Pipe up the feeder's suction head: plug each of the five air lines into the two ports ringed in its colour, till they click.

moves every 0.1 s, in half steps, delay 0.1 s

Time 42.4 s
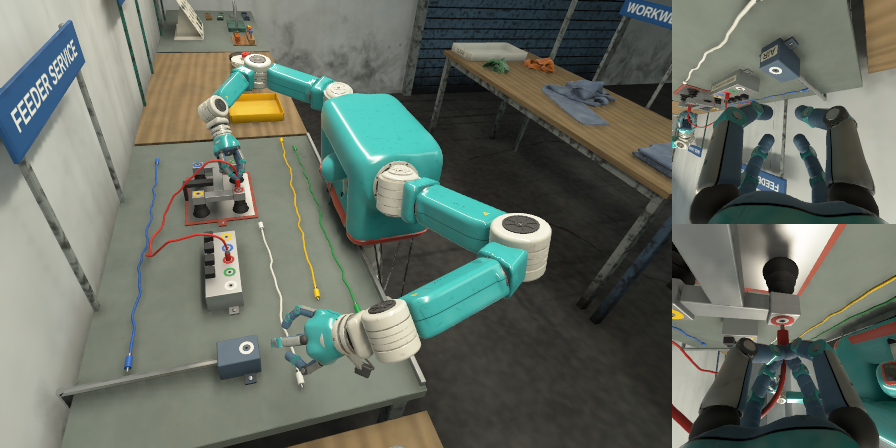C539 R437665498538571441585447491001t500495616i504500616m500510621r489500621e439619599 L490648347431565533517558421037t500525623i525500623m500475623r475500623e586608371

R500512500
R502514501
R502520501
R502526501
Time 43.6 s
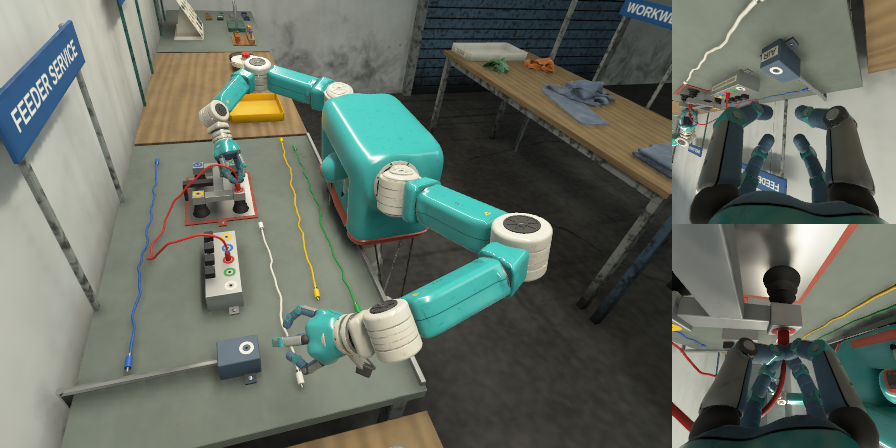C539 R437668498538571440585447492001t500495616i504500616m500510621r489500621e439621599 L491648347431564533517558421037t500525623i525500623m500475623r475500623e586608371

R502506501
hold
hold
R502502501
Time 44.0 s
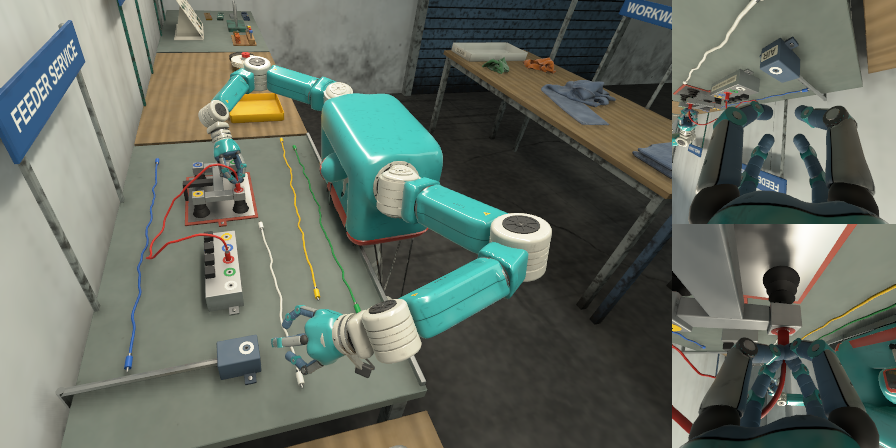C539 R437668498538571441585447491001t500495616i504500616m500510621r489500621e439621599 L490648347431564533517558421037t500525623i525500623m500475623r475500623e586608371

R502496501
hold
R502496501
hold
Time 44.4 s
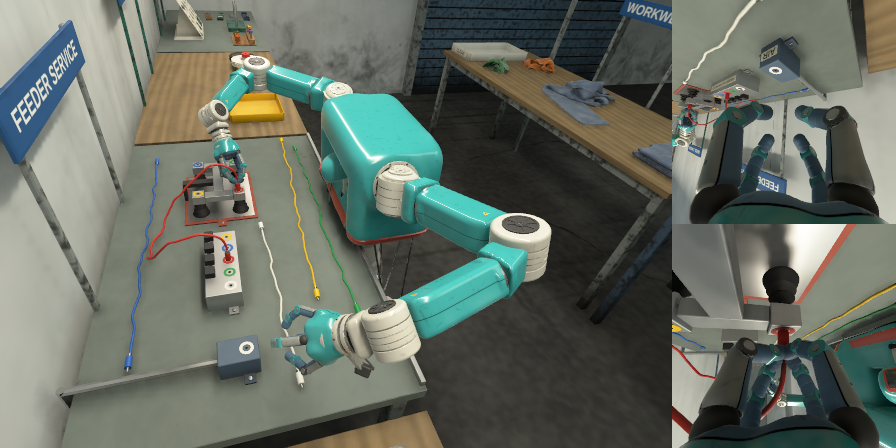C539 R437668498538571441585447491001t500495617i504500616m500510621r490500621e439620599 L490648347431565533517558421037t500525623i525500623m500475623r475500623e586608371

hold
hold
hold
hold
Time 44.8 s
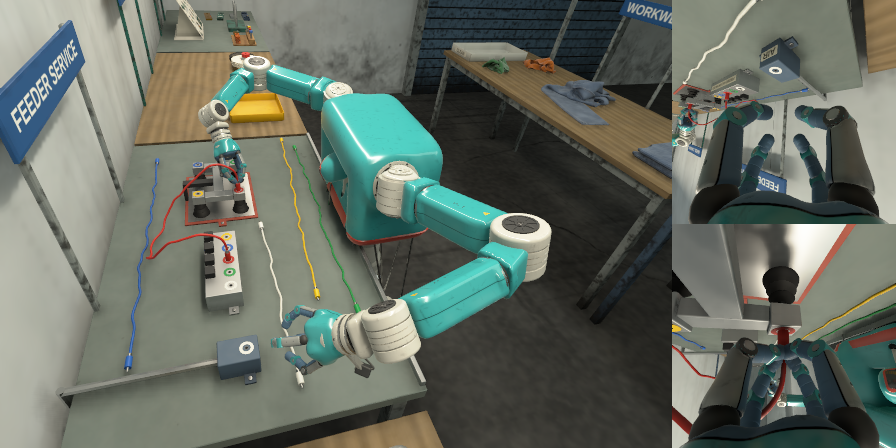C539 R437668498538571441585447491001t500495617i504500616m500510621r490500621e439620598 L490648347431565533517558421037t500525623i525500623m500475623r475500623e586608371

hold
hold
hold
hold
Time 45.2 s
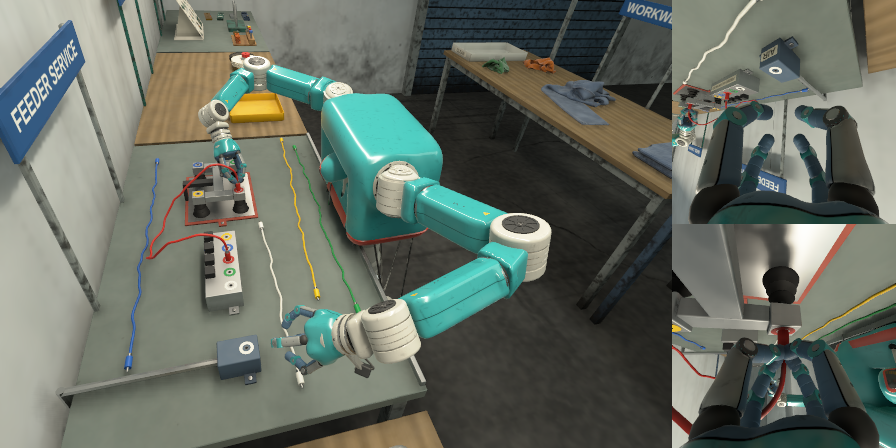C539 R437668498538571441585447491001t500495617i504500616m500510621r490500621e439620598 L490648347431565533517558421037t500525623i525500623m500475623r475500623e586608371

hold
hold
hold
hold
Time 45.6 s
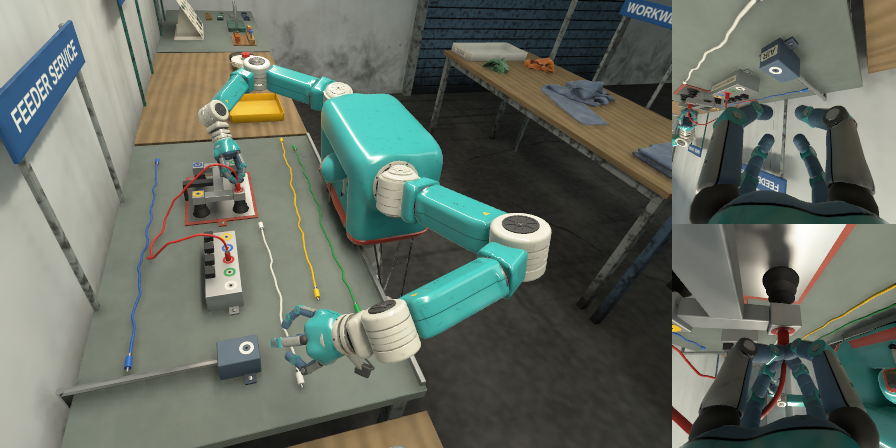C539 R437668498538571441585447491001t500495617i504500616m500510621r490500621e439620598 L490648347431565533517558421037t500525623i525500623m500475623r475500623e586608371

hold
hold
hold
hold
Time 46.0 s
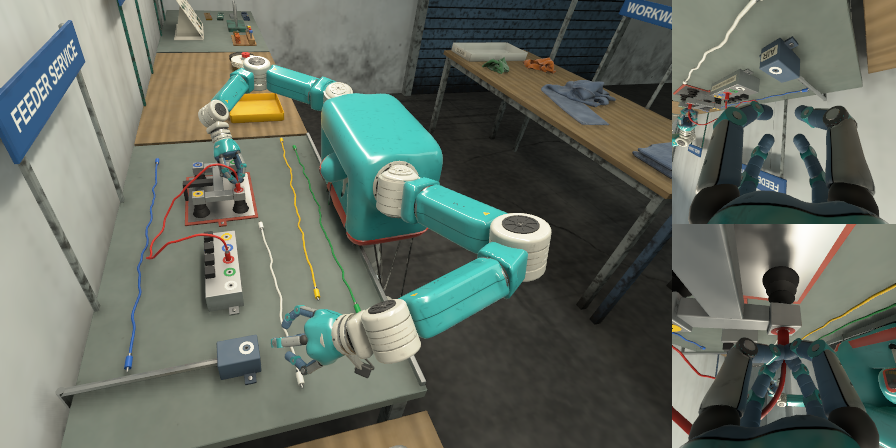C539 R437668498538571441585447491001t500495617i504500616m500510621r490500621e439620598 L490648347431565533517558421037t500525623i525500623m500475623r475500623e586608371

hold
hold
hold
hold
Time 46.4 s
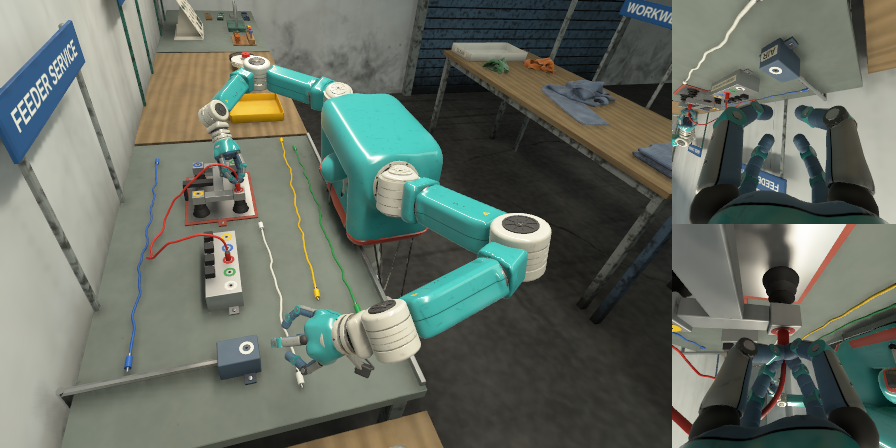C539 R437668498538571441585447491001t500495617i504500616m500510621r490500621e439620598 L490648347431565533517558421037t500525623i525500623m500475623r475500623e586608371

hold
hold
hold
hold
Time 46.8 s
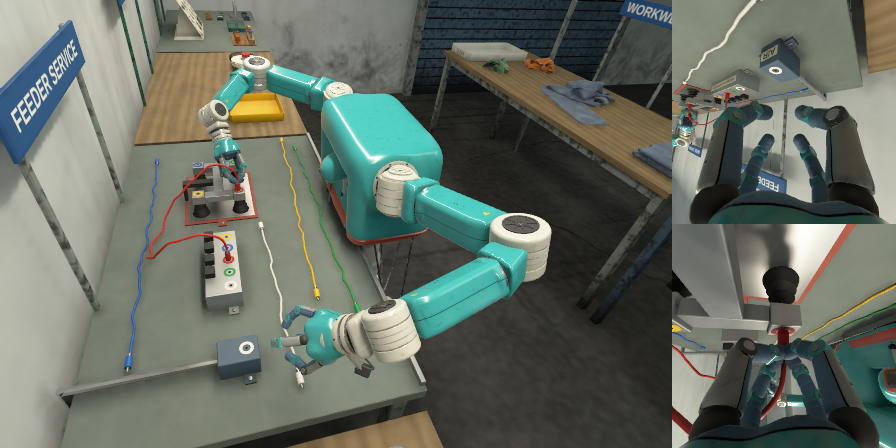C539 R437668498538571441585447491001t500495617i504500616m500510621r490500621e439620598 L490648347431565533517558421037t500525623i525500623m500475623r475500623e586608371

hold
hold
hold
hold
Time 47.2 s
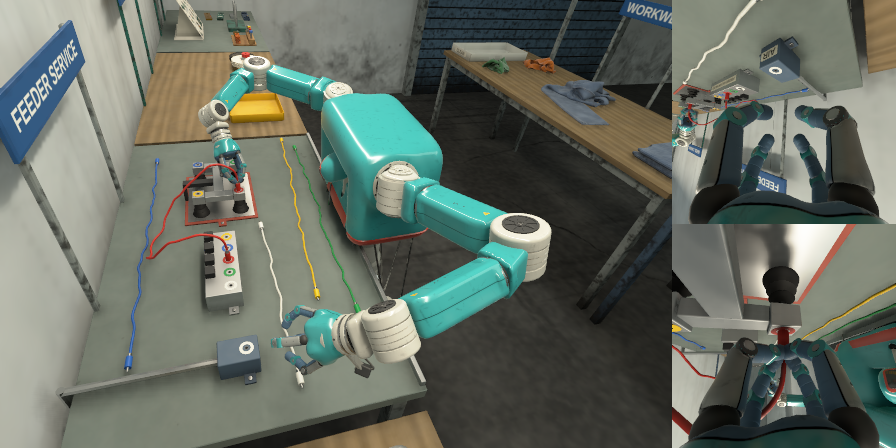C539 R437668498538571441585447491001t500495617i504500616m500510621r490500621e439620598 L490648347431565533517558421037t500525623i525500623m500475623r475500623e586608371

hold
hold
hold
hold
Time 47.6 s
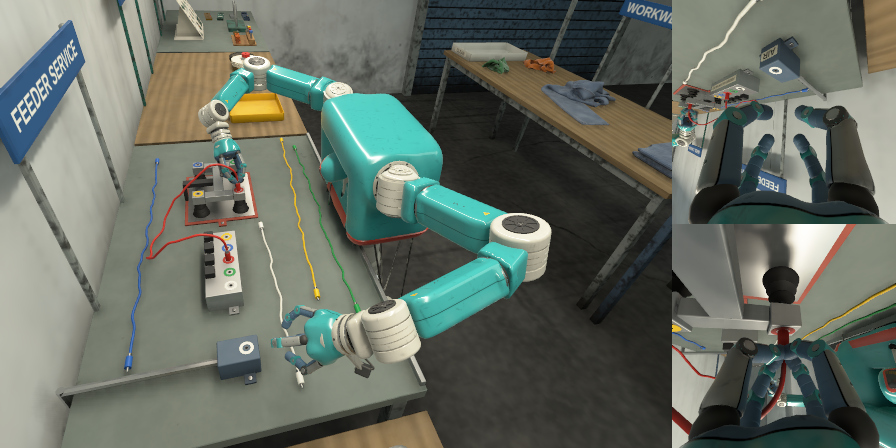C539 R437668498538571441585447491001t500495617i504500616m500510621r490500621e439620598 L490648347431565533517558421037t500525623i525500623m500475623r475500623e586608371

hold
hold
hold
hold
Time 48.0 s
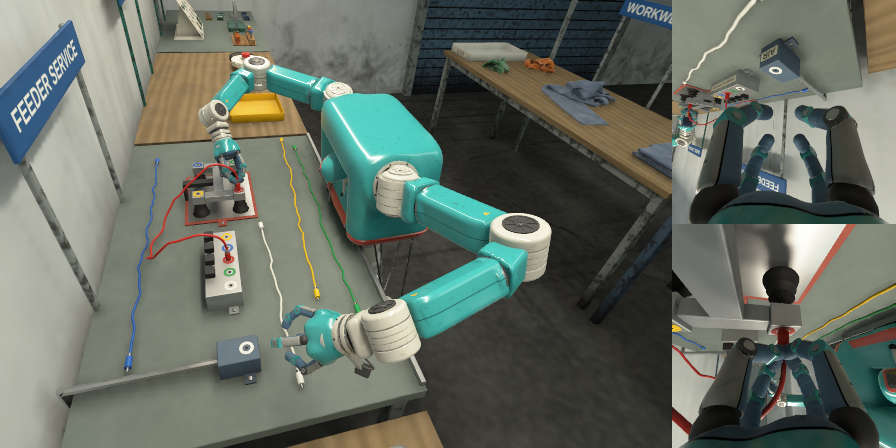C539 R437668498538571441585447491001t500495617i504500616m500510621r490500621e439620598 L490648347431565533517558421037t500525623i525500623m500475623r475500623e586608371

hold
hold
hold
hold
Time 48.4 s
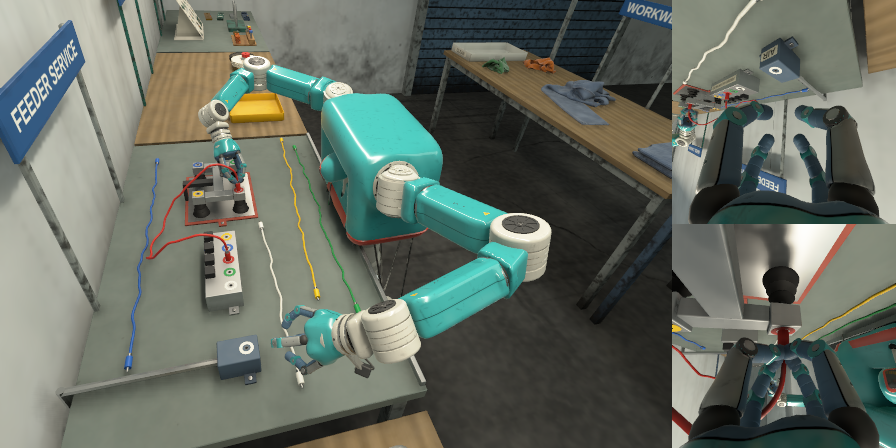C539 R437668498538571441585447491001t500495617i504500616m500510621r490500621e439620598 L490648347431565533517558421037t500525623i525500623m500475623r475500623e586608371

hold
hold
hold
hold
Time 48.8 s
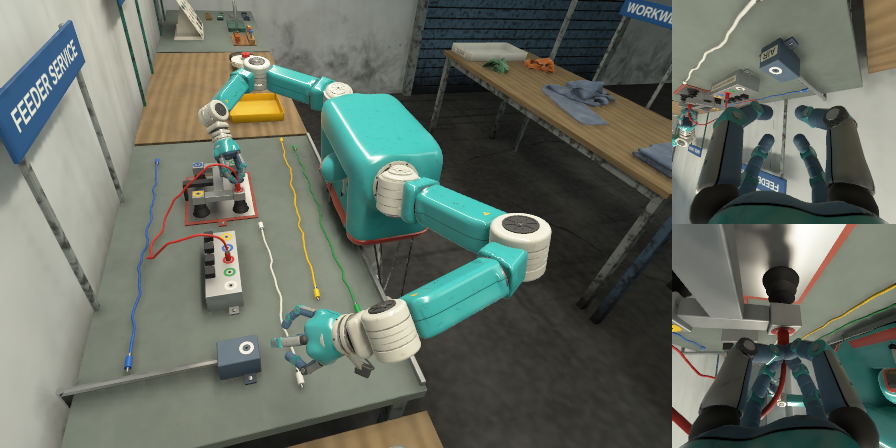C539 R437668498538571441585447491001t500495617i504500616m500510621r490500621e439620598 L490648347431565533517558421037t500525623i525500623m500475623r475500623e586608371

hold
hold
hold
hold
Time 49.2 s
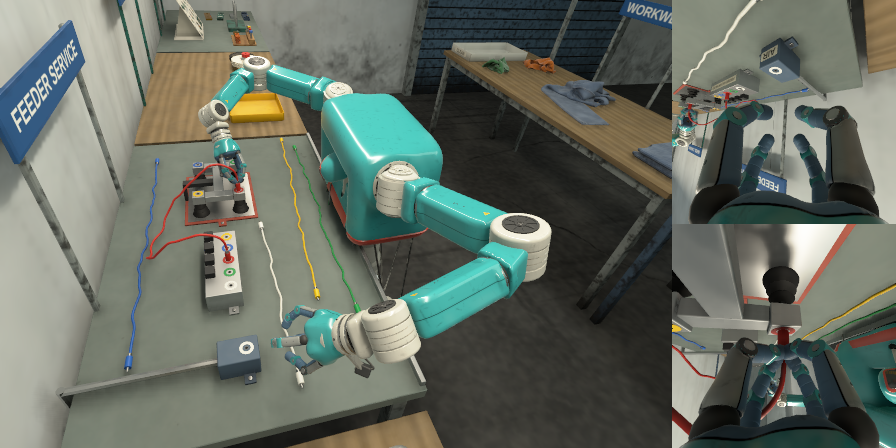C539 R437668498538571441585447491001t500495617i504500616m500510621r490500621e439620599 L490648347431565533517558421037t500525623i525500623m500475623r475500623e586608371

R502498501
R502502501t500513491i477500482m500470474r531500474
Rt500499500i496500497m500489491r512500491
R502500501t500487506i512500506m500506501r495500501 L500498500
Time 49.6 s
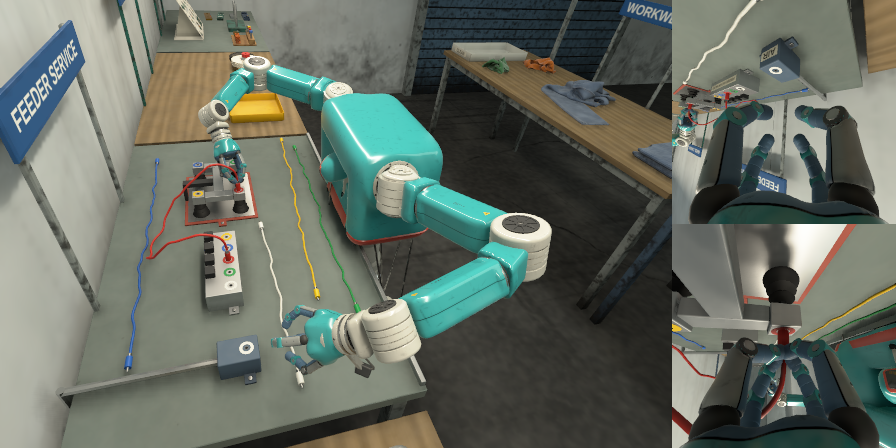C539 R437668498538571441585447491001t500495617i504500616m500510621r490500621e439620599 L490648347431565533517558421037t500525623i525500623m500475623r475500623e586608371

R498490506t500481506i521500507m500516503r485500503 L493498503495504497500
R495474511m500517503r484500503 L485500504487508494500
R488454521 L467502510481514490500
R480442530503500502500i506500501m500505500r495500500 L453504512476518486500
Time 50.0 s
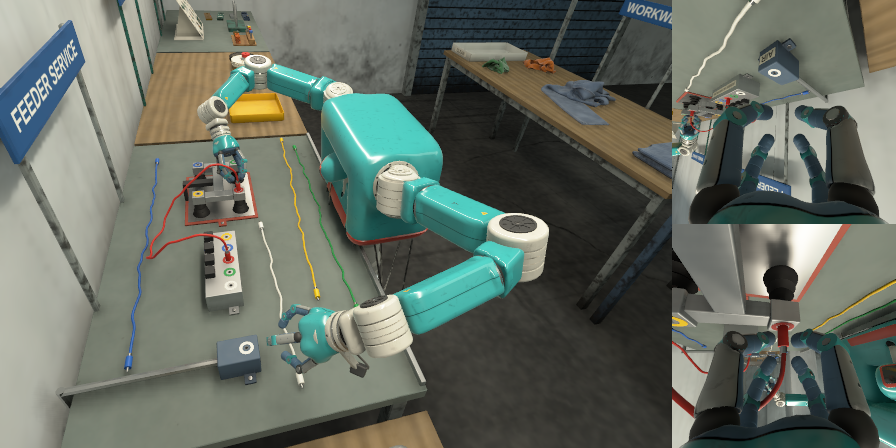C539 R436666499538571441585447491030t500478623i519500622m500521623r479500623e439619600 L489649347434568532516554418037t500525623i525500623m500475623r475500623e585607370

R472434534512498508500m500500499r500500499 L445506514473518487500
R469430537518498512500m500499500r501500500 L440508515471518486500
R462434540522498517500m500499500r501500500 L440510515471518486500
R454444541524496518500 L440508515473518487500
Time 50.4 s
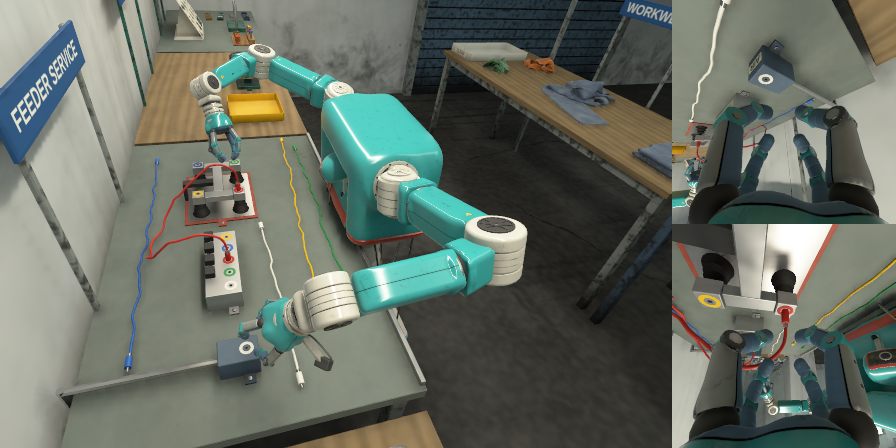C539 R429651508533579449588455487038t500475623i525500623m500526623r474500623e442611602 L475651351447581524507533406037t500525623i525500623m500475623r475500623e573605365

R444454545525496517500 L440508515473518487500
R440466544525496517500 L440510515473518487500
R437478545527496518500 L440510518471520486500
R434486545526498519500e498476474 L440510518471520486500
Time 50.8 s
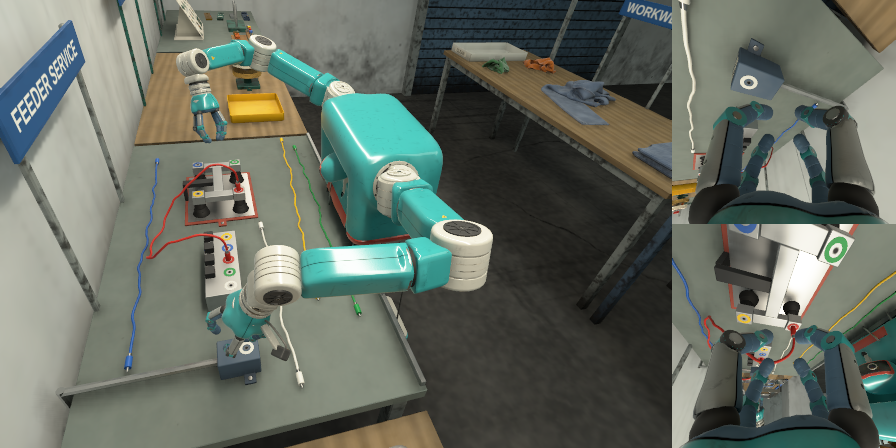C539 R415643518523591466594470483037t500475623i525500623m500526623r474500623e443603598 L462654354459590513495512401037t500525623i525500623m500475623r475500623e557605361

R432496544524498518500e496480473 L441510516473518487500
R430502545524496518500 L440510518474518485500
R431508543527496518500 L440512518472518484500e416494511
R432512541527498518500 L440512515473518487500
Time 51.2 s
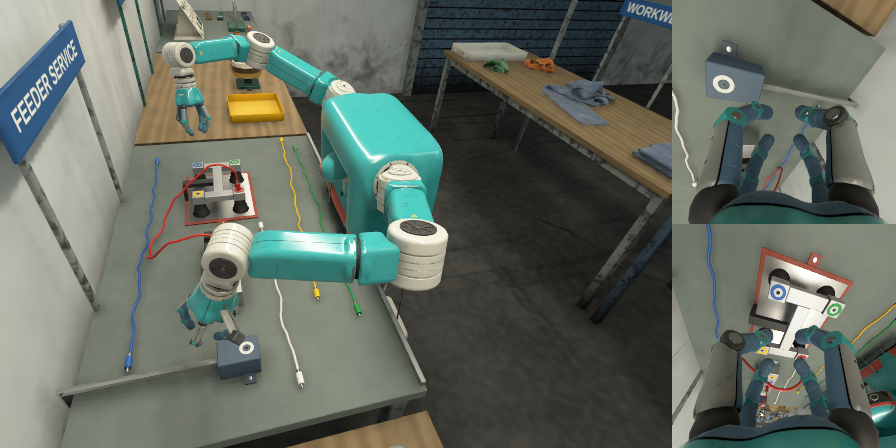C539 R399643528510598485597487481037t500475623i525500623m500526623r474500623e442599592 L449657357471596499480493402037t500525623i525500623m500475623r475500623e539605360

R434516542526498519500 L441512516473518487500
R435520541526496519500 L443514517471518486500
R435524541524496518500 L443516517473520487500
R435528541524498518500 L441516516473520487500
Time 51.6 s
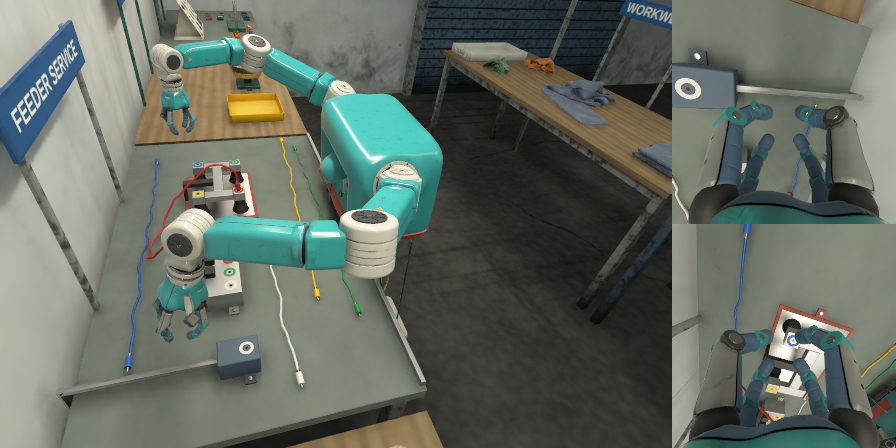C539 R384648537496600504598504482037t500475623i525500623m500525623r474500623e440600585 L435661360480596482465476410037t500525623i525500623m500475623r475500623e521605365

R436532539526498519500 L442516515471518486500
R437534537526496519500 L444518516473518487500
R440536537525496517500 L446520517473518487500
R442540536524496518500 L446522517473518487500
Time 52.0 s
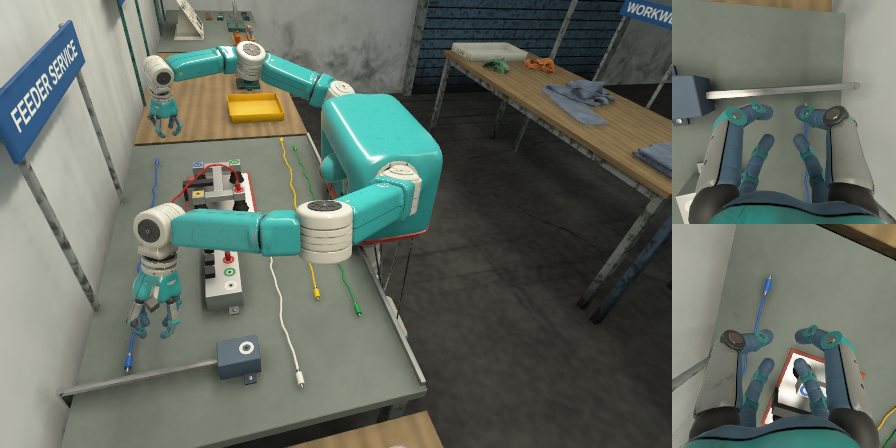C539 R368655546482596522597521487037t500475623i525500623m500525623r474500623e437604579 L422666363487593465449463422037t500525623i525500623m500475623r475500623e503607373

R444546535526496519500 L444524516471520486500
R446552534526498519500 L447526515471520486500
R451558530526498519500 L448530516473520487500
R459564526524496518500 L452534514473518487500
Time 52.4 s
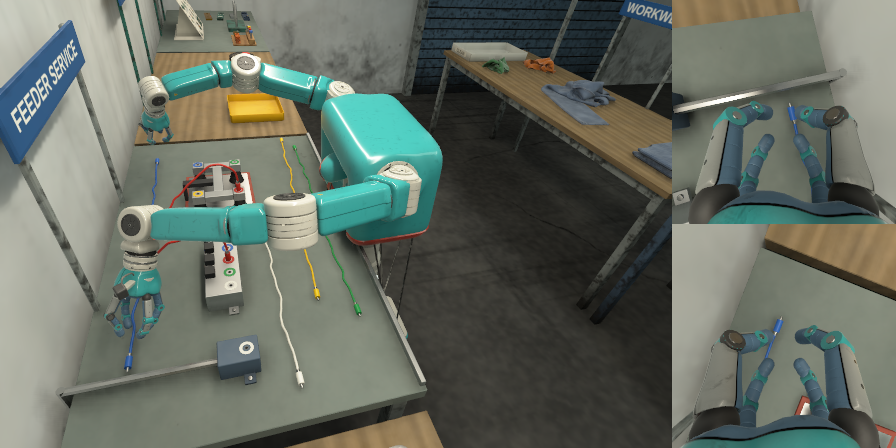C539 R355666554469587539593536494037t500475623i525500623m500525623r474500623e434612572 L410672366490584447434455440037t500525623i525500623m500475623r475500623e488612385

R471564519524496518500 L462538511473518487500
R480562513521498516500 L472538510476516489500
R491544506515498510500 L487530506484510495500
R499528502 L495518504492504497500
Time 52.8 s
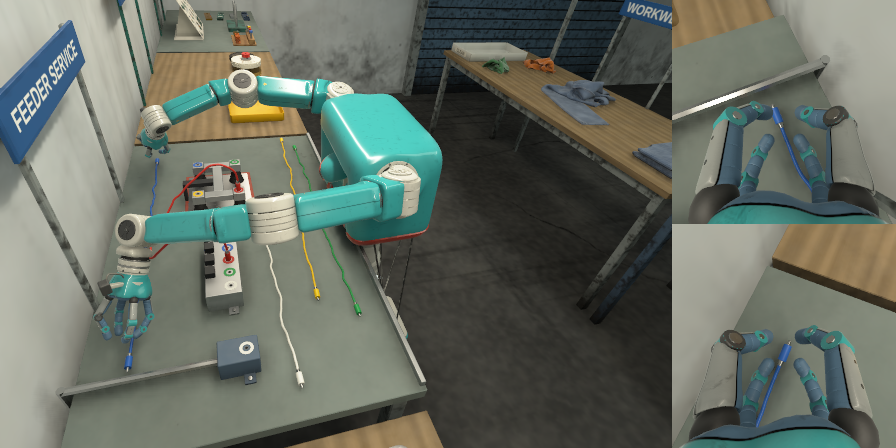C539 R348681558458575552588547503037t500475623i525500623m500525623r474500623e433622566 L402681368490574434423452458037t500525623i525500623m500475623r475500623e478620397

R502510501501500503500 L502506501498502499500
hold
hold
hold
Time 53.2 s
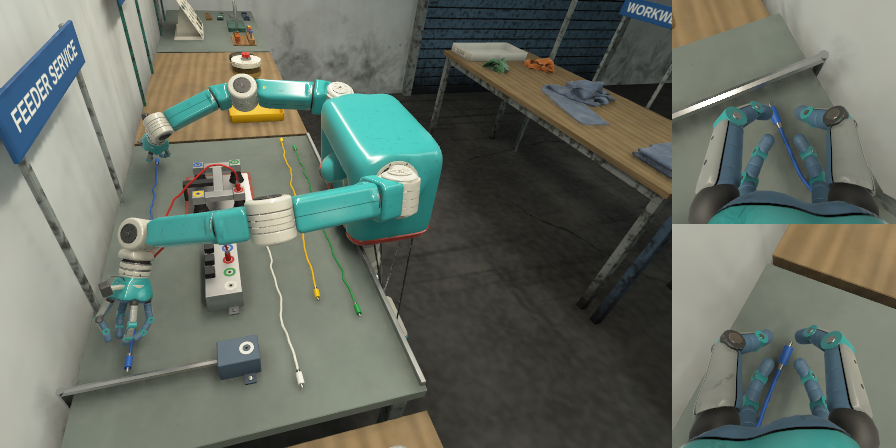C539 R348683558457573553587548504037t500475623i525500623m500525623r474500623e433625565 L402682368490573433422452460037t500525623i525500623m500475623r475500623e477623398

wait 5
R503502499
R501508498
R501518496500498500500
R502528494
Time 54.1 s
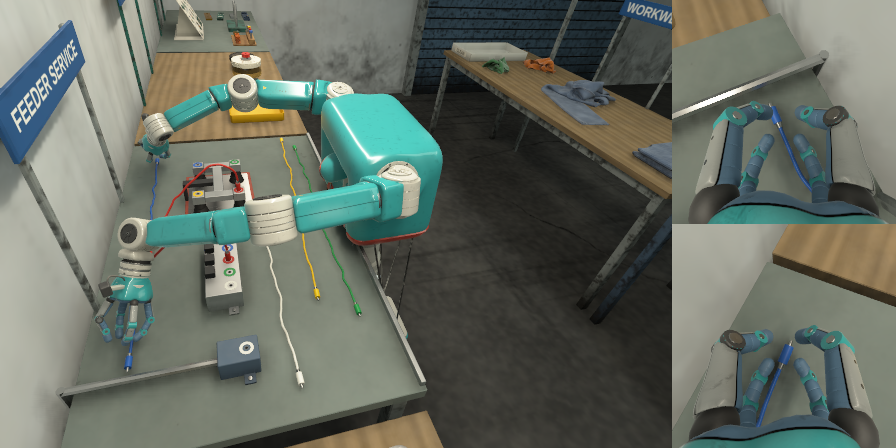C539 R348684558457573553587548504037t500475623i525500623m500525623r474500623e433626564 L402682368490573433422452460037t500525623i525500623m500475623r475500623e477623398

R501532496
R501528498
R503522499
R503520502t500502500i497500500m500499501r501500501 L502496501
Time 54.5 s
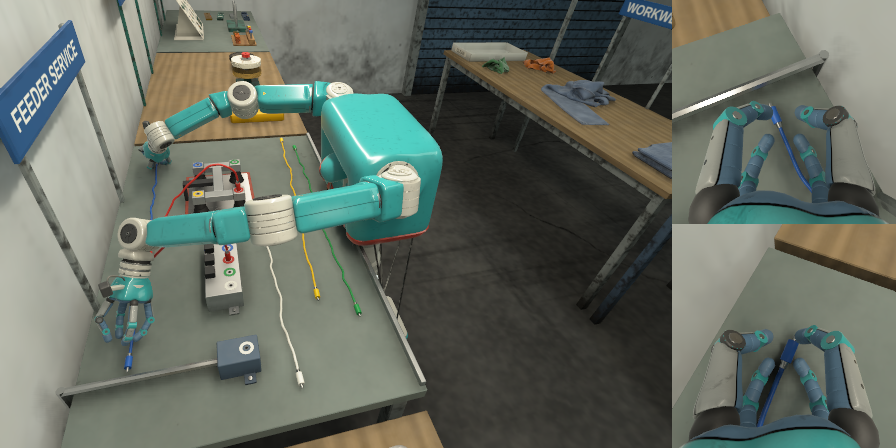C539 R348690557456573552587549505036t500475623i525500623m500524622r476500622e433631562 L402682368490573433422452460037t500525623i525500623m500475623r475500623e477623398

R502520501501498498500t500507497i490500496m500494498r507500498
R503518499t500516493i479500490m500484492r517500492
R504516501t500524487i468500480m500474483r526500483
R504512501t500522486i471500479m500472480r527500480
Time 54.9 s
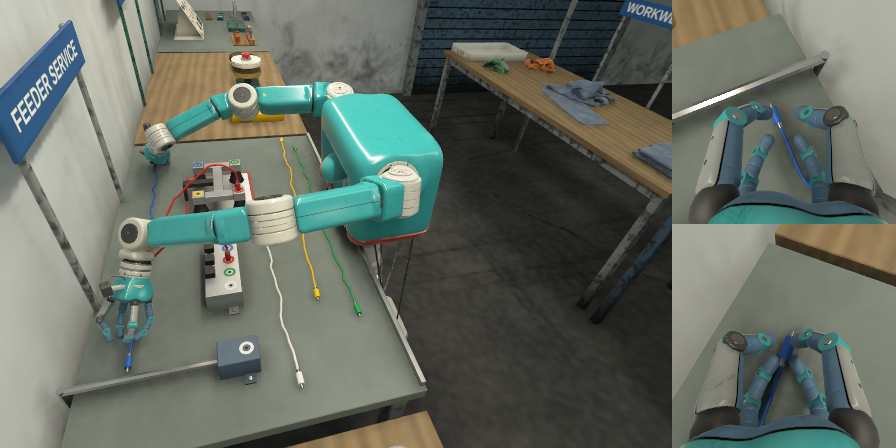C539 R348692556456573552587549506019t500483621i516500620m500515619r486500619e433632561 L402682368490573433422452460037t500525623i525500623m500475623r475500623e477623398

R504512501t500516490i476500482m500471479r529500478
R506512499t500514490i474500480m500469474r532500473
R506514499m500469473r532500472
Rt500515489i474500479m500468471r533500471
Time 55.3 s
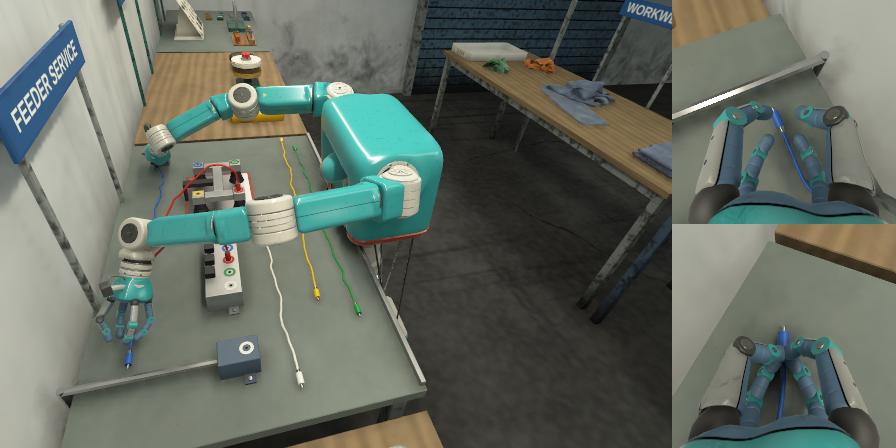C539 R348692556456573552587549505002t500495615i506500615m500510619r489500619e433632561 L402682368489573433422452460037t500525623i525500623m500475623r475500623e477623398

Ri473500478r533500470
Rm500468470
Rt500516488i473500477
Rm500467469r534500469
hold
Ri472500477
Ri472500476r534500468
R502510504t500517487
R502502508
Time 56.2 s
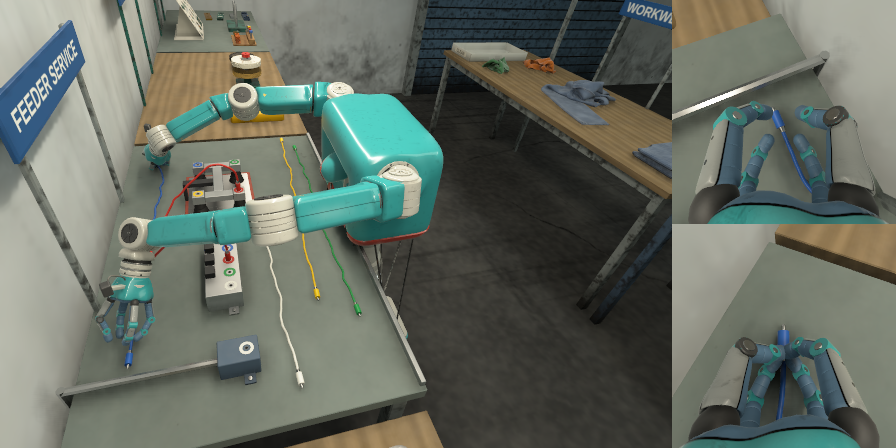C539 R349692556455572553587549506001t500496616i506500616m500510620r489500620e433632561 L402682368489573433422452460037t500525623i525500623m500475623r475500623e477623398

R498494521
R495486533m500466467r535500467
R496486528t500517486i471500475
R498488518i471500474
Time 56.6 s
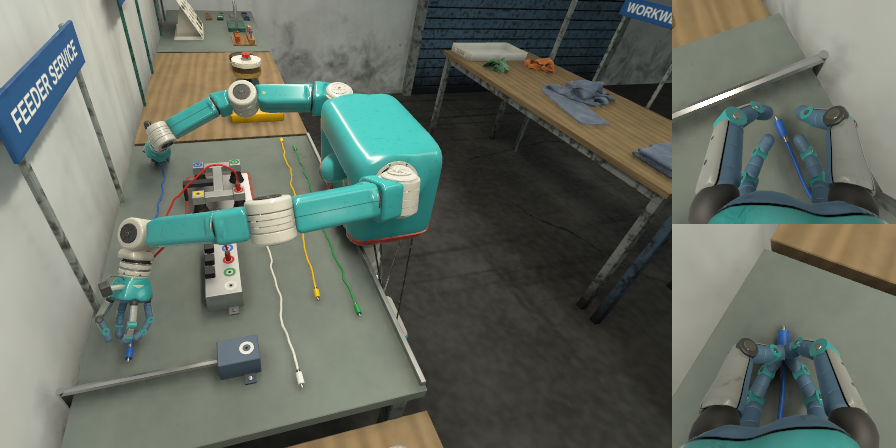C539 R348691559456573552588548506001t500496616i506500616m500510620r489500620e433630564 L402682368490573433422452460037t500525623i525500623m500475623r475500623e477623398

R499494509t500518485r535500466
hold
hold
hold
L501502503
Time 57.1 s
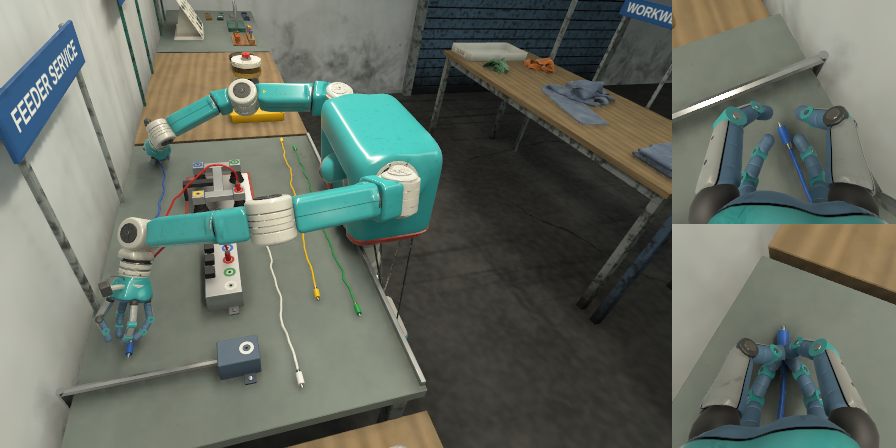C539 R347690562456573552587548506001t500496616i506500617m500510620r489500620e433630566 L402682368490573433422452460037t500525623i525500623m500475623r475500623e477622398

L499510504
L497522508
L497530508
L497534508
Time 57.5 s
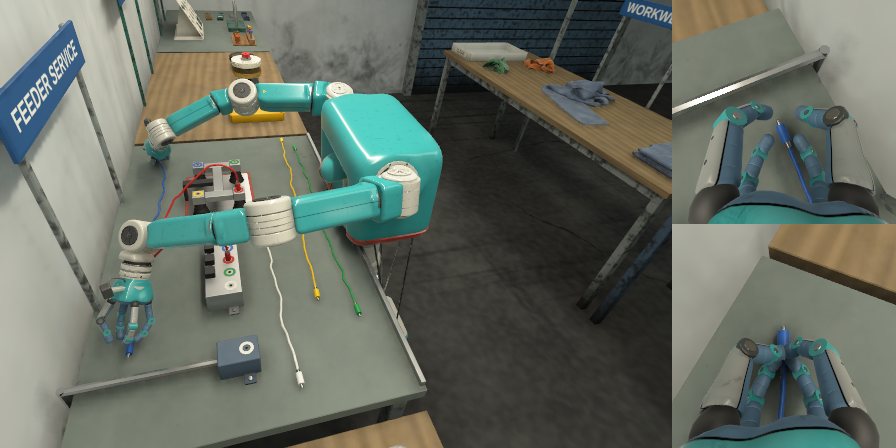C539 R347690562456573552587548506001t500496616i506500617m500510620r489500620e433630566 L401685369490573433422452460037t500525623i525500623m500475623r475500623e476625399

L499534504
L501526503
L502514501t500497500i497500500m500503500r502500500
L503514502t500492497i489500496m500509497r510500497
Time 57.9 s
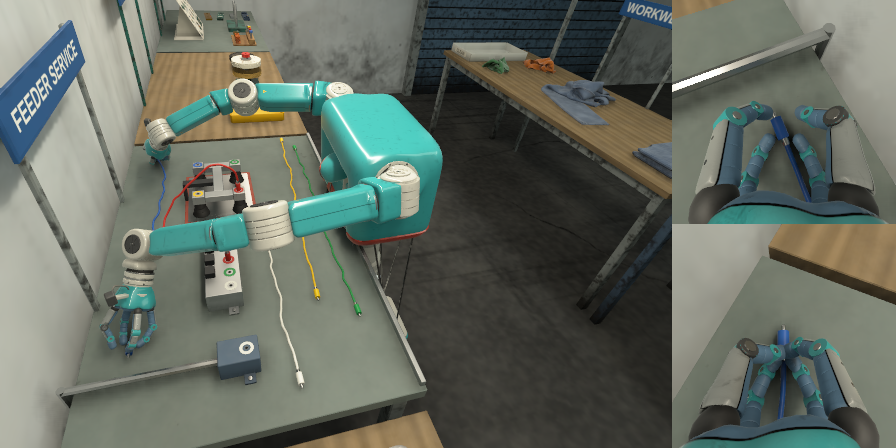C539 R347690562456573552587548506001t500496616i506500617m500510620r489500620e433630566 L400691370490573433422452460036t500525623i525500623m500476623r476500623e475629402

L501514503t500483493i477500489m500520490r521500490
L501512503t500476486i467500478m500530480r530500480
L503506502t500478486i470500478m500530478r530500478
L505506503t500485490i478500484m500531476r532500475
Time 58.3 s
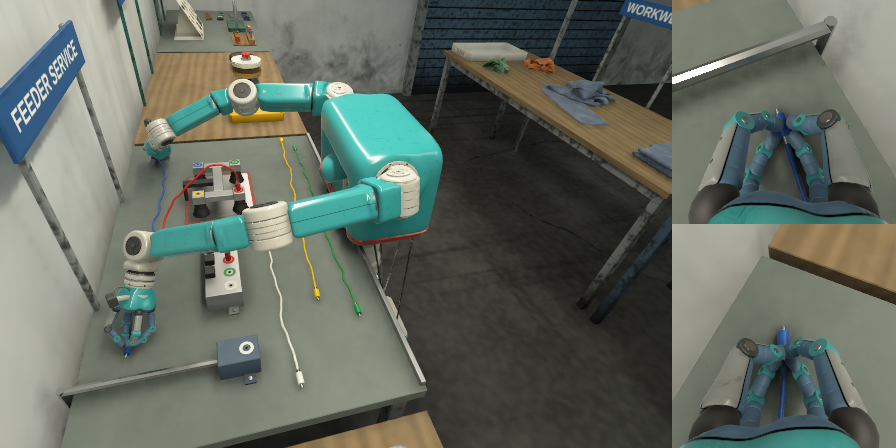C539 R347690562456573552587548506001t500496616i506500617m500510620r489500620e433630566 L400693370490573433422452460009t500509616i506500614m500486619r486500619e475630402

L504508505t500488493i481500487r532500476
Lt500487492i480500486m500531475r533500474
L502510504
Lt500486490i478500483m500532473r534500472
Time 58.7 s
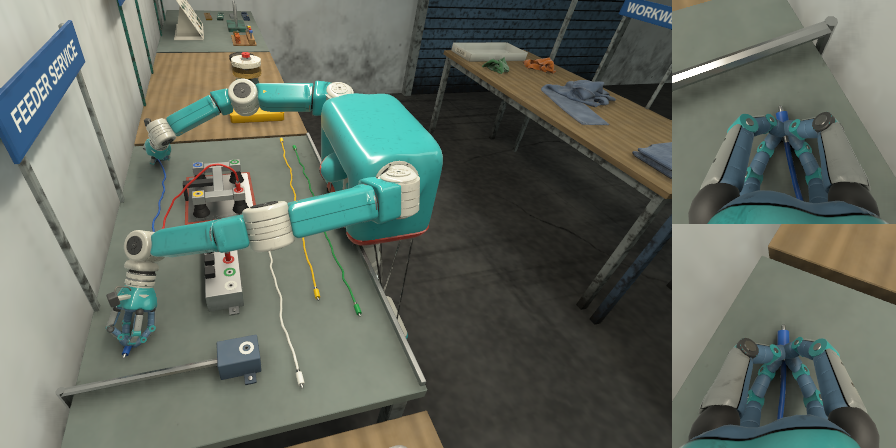C539 R347690562456573552587548506001t500496616i506500617m500510620r489500620e433630566 L401693371489573432423451460005t500506616i505500614m500488620r486500620e475630402

Lt500484488i475500480m500534469r536500468
Lt500483487i475500478m500535467r537500467
Li474500478
Li474500477r538500466
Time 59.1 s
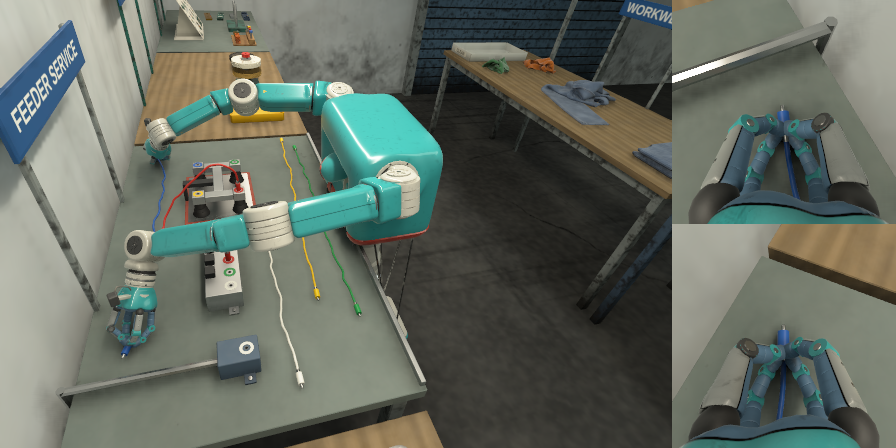C539 R347690562456573552587548506001t500496616i506500617m500510620r489500620e433630566 L401693371489573432423451460003t500505616i505500615m500488620r486500620e475630402

Lt500483486
L503510502m500535466
Li473500476
R501494498 L505508503
R504486493 L505500511t500482486
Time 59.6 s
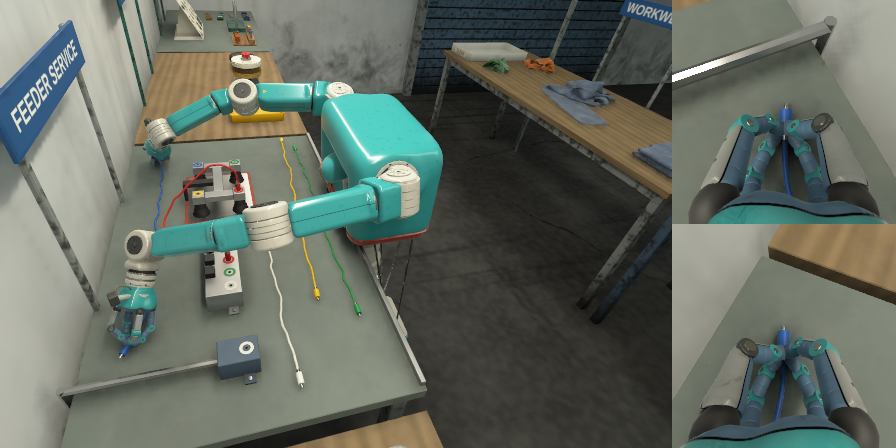C539 R347690562456573552587548506001t500496616i506500617m500510620r489500620e433630566 L400693371489573432423451460003t500505616i505500615m500489621r487500621e475630402

R510472488 L507484519
R518448481 L507454529
R523424477 L508422532m500535465r538500465
R523412477 L507408529i473500475r538500464
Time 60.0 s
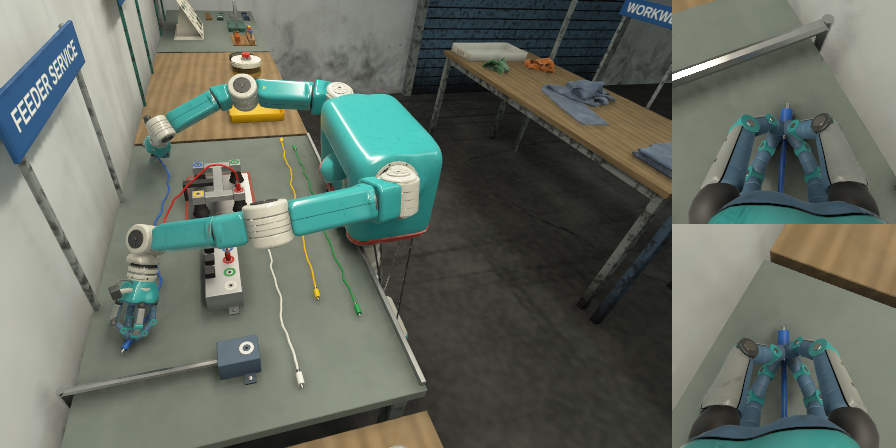C539 R349684559456573552587548506001t500496616i506500617m500510620r489500620e433624567 L401689374490573433422452460002t500505617i505500616m500489621r487500621e475626401

R517414482 L506414523
R509436489 L504436515t500481485i472500475
R506460494e505474496 L503458507
R504480498 L501478503
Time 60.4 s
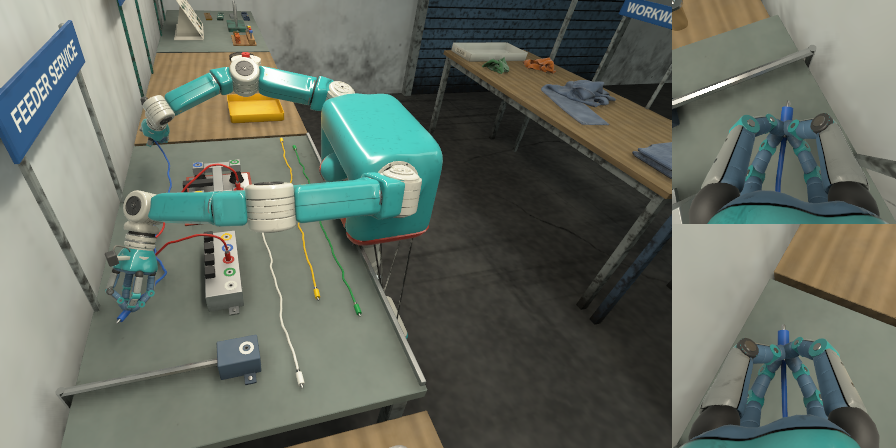C539 R352668555456573552587548506001t500496616i506500617m500510620r489500620e434613569 L402672380489573433422452460001t500505617i504500616m500491620r488500622e477615400

R503490499 L502492501i472500474m500534465r538500463
hold
hold
B500500501
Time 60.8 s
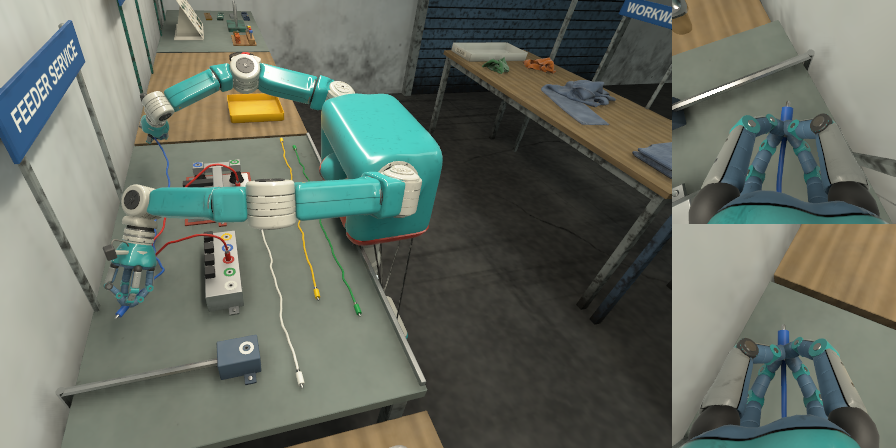C539 R353665555456573552587548506001t500496616i506500617m500510620r489500620e434611569 L402670380490573433422452460001t500505617i504500616m500491620r488500622e477614400

B496500508
B490500521
R506494499 L507494500 B484500536
L508494498 B478501549
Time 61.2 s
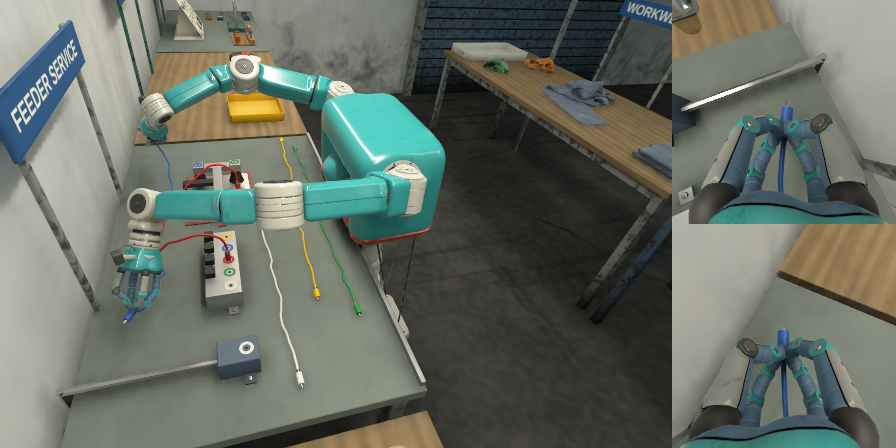C539 R353665549454573551587548509001t500496616i506500617m500510620r489500620e435611567 L409670376492573432424452457001t500505617i504500616m500491620r488500622e482614400

R502496497 B473502562
Le499494504 B470502574
R502496497 L504496498 B469504583
L504496498500498500500 B468505590
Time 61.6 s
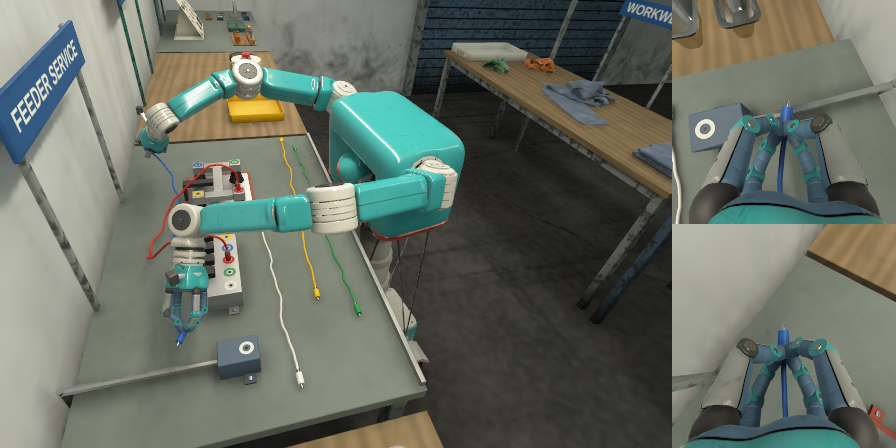C539 R360665527448573544585548521001t500496616i506500617m500510620r489500620e437612557 L441670364502573432431452447001t500505617i504500616m500491620r488500622e506613398

B469507592
R501498498 B473509585
B478512576
L496500502 B484514565
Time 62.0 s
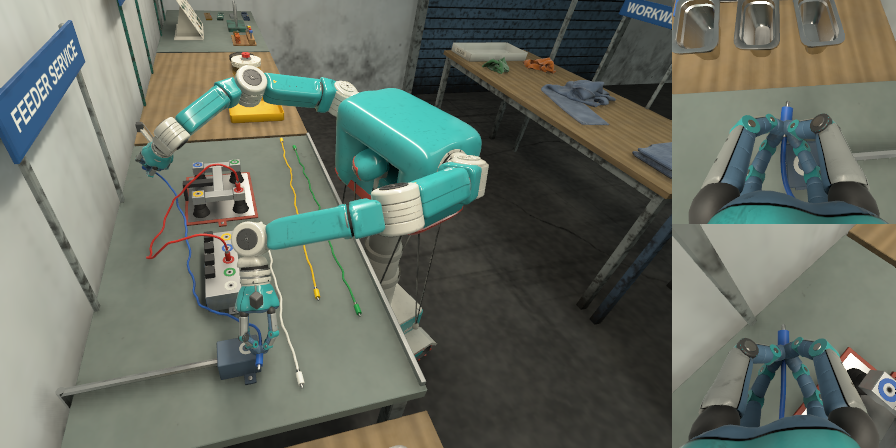C539 R370665500440573534580548536001t500496616i506500617m500510620r489500620e441612543 L479669354514573433442452434001t500505617i504500616m500491620r488500622e538613400

R499498502 B491516550
L497498501
R501498503
L498500499500502500500
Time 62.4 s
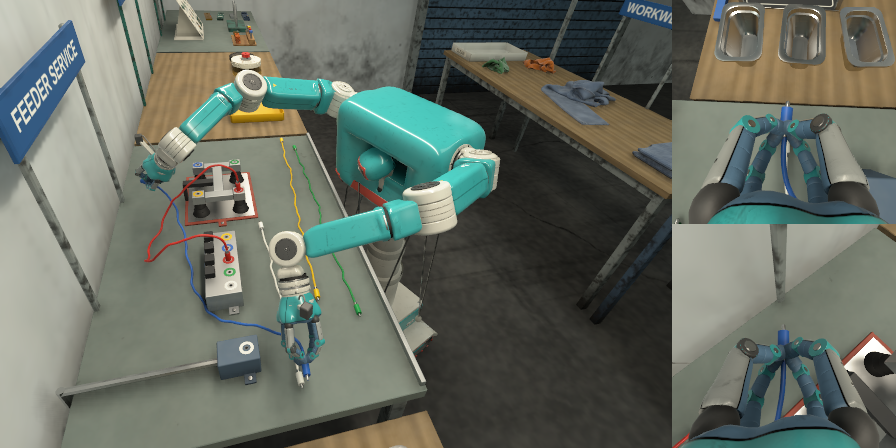C539 R375665486437573528576548544001t500496616i506500617m500510620r489500620e443612534 L497669351521573435448452429001t500505617i504500616m500491620r488500622e555613402

R499496509 L497496505
hold
hold
hold
